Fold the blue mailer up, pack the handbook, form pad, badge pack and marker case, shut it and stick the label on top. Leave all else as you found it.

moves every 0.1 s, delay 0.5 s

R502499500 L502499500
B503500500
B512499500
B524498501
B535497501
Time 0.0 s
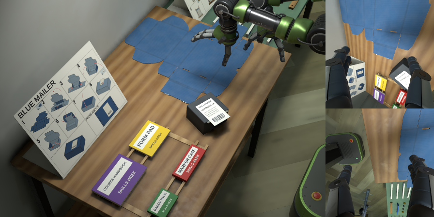C550 R600816584500600500414500551126t500425646i512574647m488574647e669739594 L547812582459588524576548455126t500575645i512426647m488426647e632749532

B540497501
B542497501
B538497501
R505497498 B530498501
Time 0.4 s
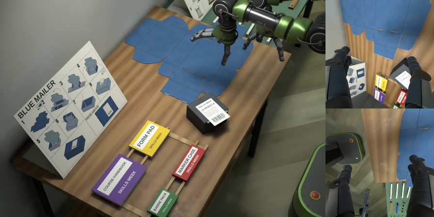C550 R599816585500600500414500551126t500425646i512574647m488574647e668738594 L546811583459588525575548455126t500575645i512426647m488426647e630749533

B519499500
hold
hold
hold
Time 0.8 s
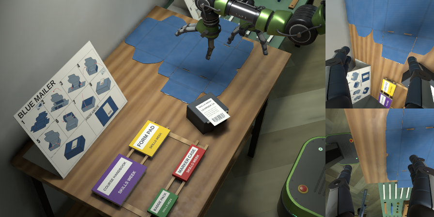C550 R582817596501600500414501551126t500425646i512574647m488574647e651738606 L529813594459588524576547455126t500575645i512426647m488426647e614749544

hold
hold
hold
hold
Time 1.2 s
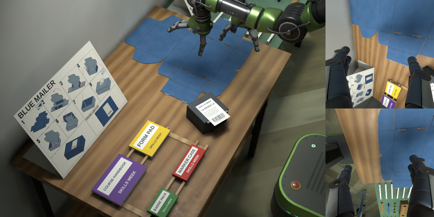C550 R578817598500600500414500551126t500425646i512574647m488574647e648739608 L525812596459588524576548455126t500575645i512426647m488426647e611750546

hold
hold
hold
hold
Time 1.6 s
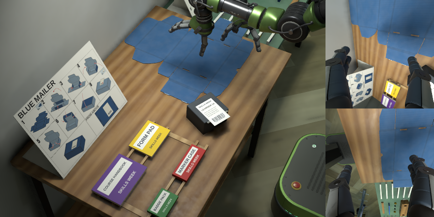C550 R579817598500600500414500551126t500425646i512574647m488574647e647738608 L526812596459588524576548455126t500575645i512426647m488426647e610749546

hold
hold
hold
R492501500500502506500t500505500i500495500m500495500 Lt500495500i500505500m500505500
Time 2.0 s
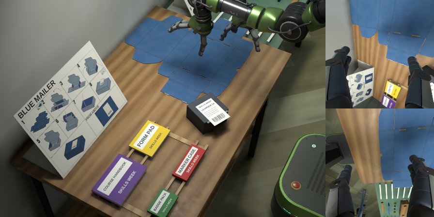C550 R579816598500600500414500551126t500425646i512574647m488574647e648739608 L526812596459588524576548456126t500575645i512426647m488426647e611749546

R484502499500504511500 L502498499500498501500
R483503501500506518500 L501499498501490502500t500495500i500505500m500505500
R489501504498507523500t500502500i500499500m500499500 L500500497503481504500t500497501i500502501m500502501
R500498510495505526500t500510503i500493502m500493502 L499500496504471505500t500490503i500507502m500507502
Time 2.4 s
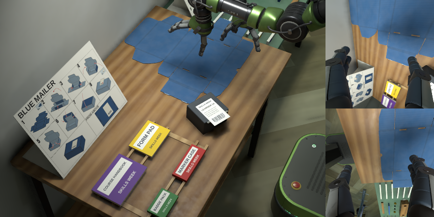C550 R579816598500600500414500551126t500425646i512574647m488574647e648738608 L526812596459588524576548456126t500575645i512426647m488426647e610749546

R510494516493502528500t500503501i500498501m500498501 L499500495505466506500t500497501i500502501m500502501
R517490524490497529500t500507501i500494501m500494501 L499499495506462506500t500493501i500506501m500506501
R522487530489493528500t500495498i500503499m500503499 L498500494506461505500t500490501i500508501m500508501
R524484536489488528500t500501500i500499500m500499500 L497500494507461504500
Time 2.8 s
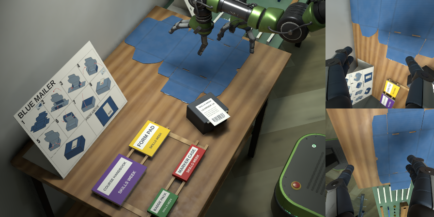C550 R574817598489599500416490554121t500430646i512569647m488569647e649740608 L525812595457587523577549459121t500570646i512432647m488432647e611749546

R526483539489485527500t500495498i500504498m500504498 L496500494508461503500t500508498i500495498m500495498
R527482540491482526500i500502499m500502499 L496500494508461502500
R527482541493481526500t500497499 L496500494509461501500
R527482541495481526500 L496500494509461500500i500496499m500496499
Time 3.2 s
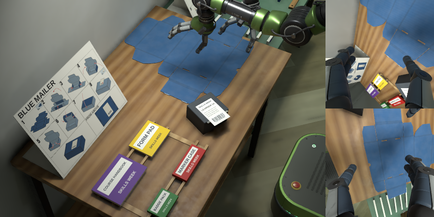C550 R575816603461592494423471557110t500437647i512564648m488564648e668757611 L524812594446584510583555491109t500563648i512436648m488436648e614752545

R527482542497481526500 L496500494510461499500
R526483541499482527500 L496499494510461498500
R525483539501483527500 L495499493511462498500
R524485537503485528500 L495499493511462497500
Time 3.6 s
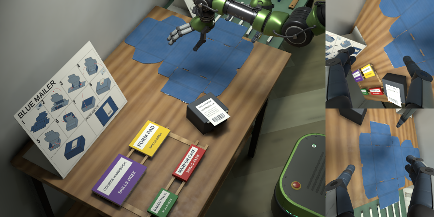C550 R582810614439576476425455549117t500432646i512567647m488567647e686767616 L523812592443582493577556530114t500566647i512435647m488435647e615753545

R523485535505488529500 L495499493512462496500
R523486534507489530500 L495499493512462495500
R522485534509491530500 L495499492513463494500
R522485533512491530500 L495499492513463493500
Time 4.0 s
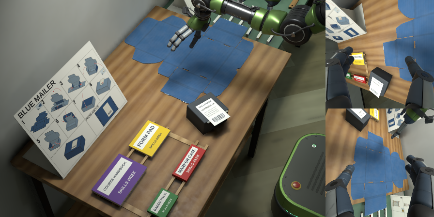C550 R590804627427556461432436536118t500431646i512567647m488567647e697770620 L521813590450584478558551564119t500569646i512433647m488433647e613752545

R521485533514492529500 L494499492514463493500
R521486533516492528500 L494499492515464492500
R521485533518493527500 L494499491515464492500
R521485532519494525500 L494499491516465491500
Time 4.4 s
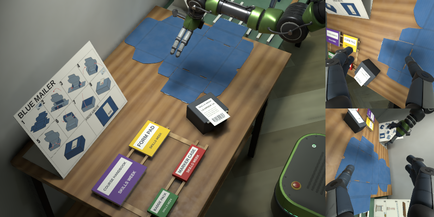C550 R597799639418531452454414522118t500431646i512567647m488567647e706772620 L519813587467590471524538589119t500569646i512433647m488433647e609749545

R520486531520494524500 L495499491516465491500
R519486529520495522500 L495500491516465491500
R517487527520496519500 L495499491516467490500
R515489523518497516500 L496499492515470491500
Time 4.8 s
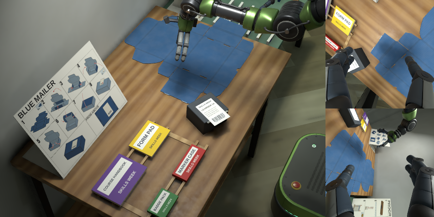C550 R603795648416516448477403507118t500431646i512567647m488567647e710773620 L518813585484595475494525597119t500569646i512433647m488433647e606746544

R512491519515497513500 L497499493514476492500
R509494513510498509500 L498500495509484495500
hold
R503498503 L501499499502496499500
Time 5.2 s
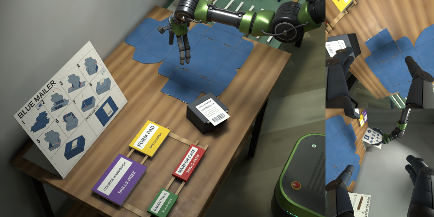C550 R610790658417506445505402483118t500431646i512567647m488567647e713773620 L516813583503599490456510589119t500569646i512433647m488433647e602745540

hold
hold
L501499499
hold
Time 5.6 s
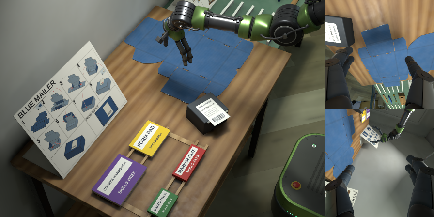C550 R612787663418504443516406470118t500431646i512567647m488567647e713773620 L515813581510599503439504579119t500569646i512433647m488433647e601745537

hold
R501499499
R502498498
hold
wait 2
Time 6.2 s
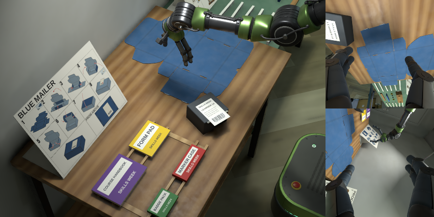C550 R613787664418504443517406469118t500431646i512567647m488567647e713773620 L515813581511599504437504578119t500569646i512433647m488433647e601745537

hold
R501501500 L501500500
R501505500e499506502 L501505500e498504501
R501512500e499513502 L502511500e498511501
R501520500e499521501 L502520499e499520501
R501528500e499526501 L501527499e498524501
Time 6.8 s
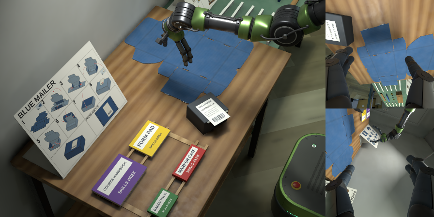C550 R613787663418504443517406469118t500431646i512567647m488567647e713773620 L515813581511599504437504578119t500569646i512433647m488433647e601745537

R501535500e499529501 L501534499e497525501
R501534499e499529501 L501534499e497526501
R501532499e499529501 L501531500e498526501
R501529499e499529501 L501529500e498527501
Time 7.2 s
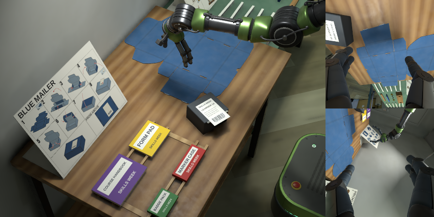C550 R613790663418504443517406469118t500431646i512567647m488567647e713776620 L515816581511599504437504578119t500569646i512433647m488433647e601748537

R501529499e499529501 L502528500e498528501
R501529500e499529501 L502529499e498527501
R501527500e499529501 L501527499e498527501
R500528500e499529501 L501528499e498527501
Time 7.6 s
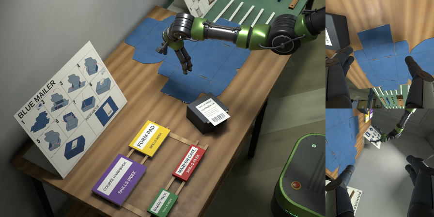C550 R613799663418504443517406470118t500431646i512567647m488567647e713782620 L515826581511599504437504578119t500569646i512433647m488433647e601754537

R500527500e499529501 L501527499e498527501
R501528499e499529501 L501528500e498527501
R501529499e499529501 L501528500e498527501
R501529499e499529501 L501528500e498528501
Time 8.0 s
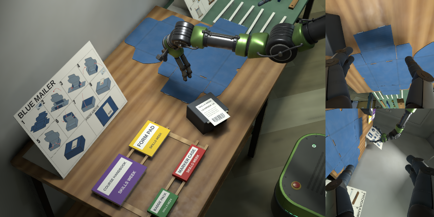C550 R613809663418504443517406470118t500431646i512567647m488567647e713791620 L515835581511599504437504578119t500569646i512433647m488433647e601763537

R501527500e499530501 L501527500e499528501
R501523500e499530501 L501523499e500530500
R501516500e499523501 L502516499e500523500
hold
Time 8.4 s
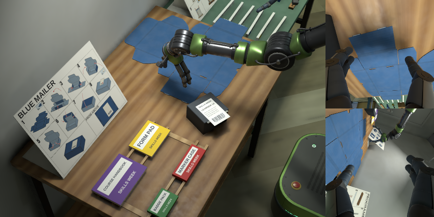C550 R613817663418504443517406469118t500431646i512567647m488567647e713800620 L515844581511599504437504578119t500569646i512433647m488433647e601772537

hold
hold
hold
L501500500
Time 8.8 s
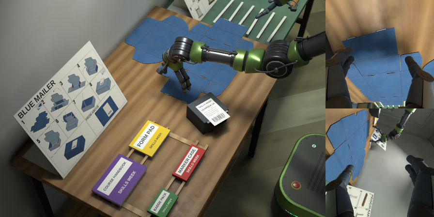C550 R613826663418504443517406469118t500431646i512567647m488567647e713812620 L515853581511599504437504578119t500569646i512433647m488433647e601784537

hold
hold
L501506500
L501513500
L501518500500501500500
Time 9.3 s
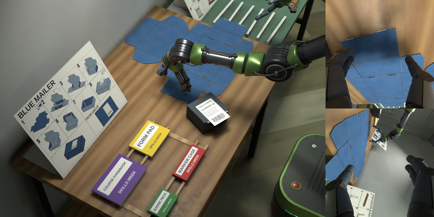C550 R613827663418504443517406469118t500431646i512567647m488567647e713813620 L515854581511599504437504578119t500569646i512433647m488433647e601785537

L501518500
L501515499
L501513499
hold
hold
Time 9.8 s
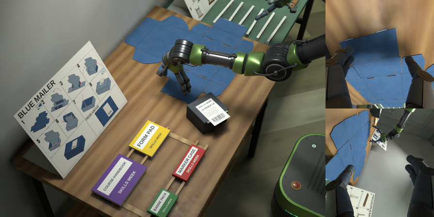C550 R613827663418504443517406469118t500431646i512567647m488567647e713813620 L515855581511599504437504578119t500569646i512433647m488433647e601785537

L502505499
hold
hold
L507505501i500502501
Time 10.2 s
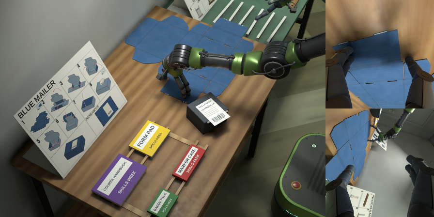C550 R613827663418504443517406469118t500431646i512567647m488567647e713813620 L515860582511599504438504578119t500569646i512433647m488433647e599783537

L513504503t500500499
L521504508
L527504512i500503501
L530503515i500504501
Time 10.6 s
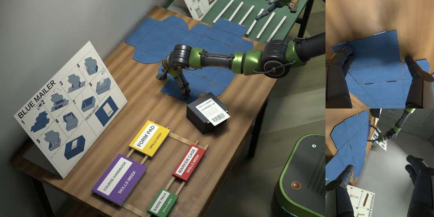C550 R613827663418504443517406469118t500431646i512567647m488567647e713813620 L515860582510599504438503578119t500568646i512431646m488433647e599782538

L531503517t500498501i500505501
L531503518
L530504517
L528504517t500498501i500504502
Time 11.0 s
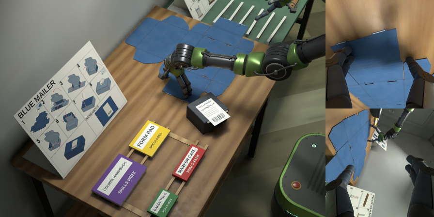C550 R613827663418504443517406469118t500431646i512567647m488567647e713813620 L517860583510599504438503578121t500570645i512430646m488433647e601785537

L524504514t500498501i500504502
L518504509
L512504505t500498501
Li500505501
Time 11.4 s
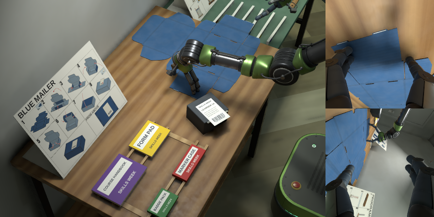C550 R613827663418504443517406469118t500431646i512567647m488567647e713813620 L526860588510599504438504578120t500569645i512432646m488433647e609791538

hold
hold
R500502500 L510504497
R500505500 L516504493i500506502
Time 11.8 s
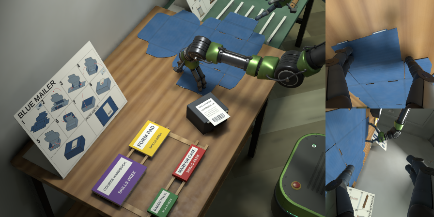C550 R613827663418504443517406469118t500431646i512567647m488567647e713813620 L532860592510599504437503578120t500569645i512432647m488433647e615795539

R500508500 L526504487t500497501
R501509499 L533504482
R501509499 L540505477501501500500i500502501
R501509499 L543505475i500501501
R500510499 L544505474501502500500i500501501
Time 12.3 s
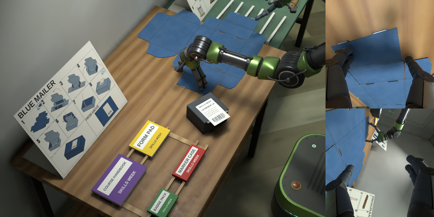C550 R613828663418504443517406469118t500431646i512567647m488567647e713813620 L533860592510599504437503578119t500569645i512433646m488433647e616797538

R500510499 L544505474i500501501
R499511499 L544505474i500501500
R499511499 L545505473501501499500
R500511499 L545505473
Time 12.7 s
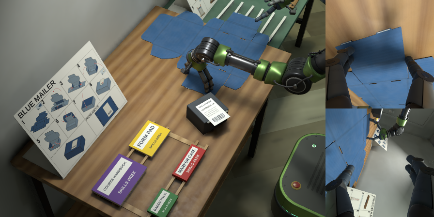C550 R613830664418503443517406470118t500431646i512567647m488567647e713813620 L540860588510599503438504578117t500568646i512435647m488433647e623802535

R500511499 L545504473t500498501
R500510500 L545504473500501499500
R500510500 L545504474i500504501
R500508500 L544504474
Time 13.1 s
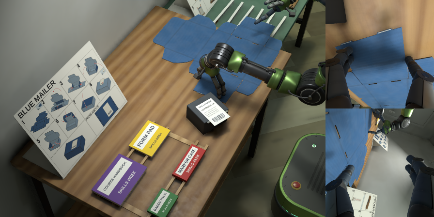C550 R613834663418503443517406470118t500431646i512567647m488567647e713813620 L554860580510599503439503579119t500568646i512432647m488433647e639809526

R500508499 L544504474500501499500t500496501
R500507499 L543504474i500504502
R500506499 L540504476501502499500
R500506499 L534504479t500495501
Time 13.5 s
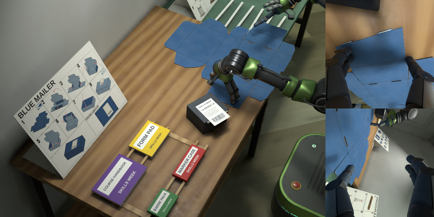C550 R613837663418503443517406470118t500431646i512567647m488567647e713813620 L565860573510599504439503579120t500570645i512432646m488433647e649812521

R500506499 L527504484i500505502
R500504499500500499500 L518504489i500506502
Li500507502
Lt500496501
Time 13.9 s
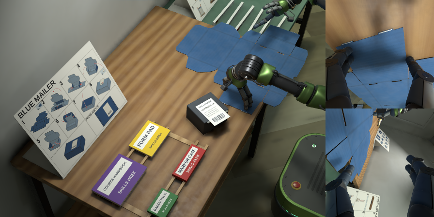C550 R613840663418503443517406470118t500431646i512567647m488567647e713813621 L579860564510599503440503580121t500570645i512431646m488433647e665814514

Li500507502
Lt500495502
Li500507502
Lt500494502
